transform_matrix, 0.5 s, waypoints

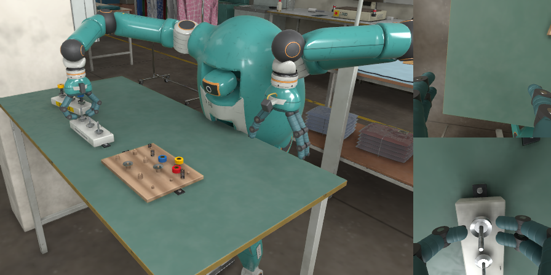R 486 -337 41, 0 1 -100, -99 14 0, 35, tips 0 -27 129, 12 25 131, -12 25 131. L 352 361 139, 0 0 -100, 0 -100 0, 126, tips 0 75 145, 12 -74 147, -12 -74 147. Camera 1068 763 531, -67 -60 -43, -67 74 2
right matrix: -0.139 -0.990 -0.001 0.486 -0.990 0.139 0.011 -0.337 -0.010 0.002 -1.000 0.041; gripper: 0.035; thumb: 0.000 -0.027 0.129; index: 0.012 0.025 0.131; middle: -0.012 0.025 0.131
left matrix: 1.000 0.000 0.000 0.352 0.000 -1.000 0.000 0.361 0.000 0.000 -1.000 0.139; gripper: 0.126; thumb: 0.000 0.075 0.145; index: 0.012 -0.074 0.147; middle: -0.012 -0.074 0.147

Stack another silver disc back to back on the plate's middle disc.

right matrix: -0.140 -0.990 0.000 0.499 -0.990 0.140 0.006 -0.279 -0.006 0.001 -1.000 0.070; gripper: 0.036; index: 0.012 0.027 0.131; middle: -0.012 0.027 0.131
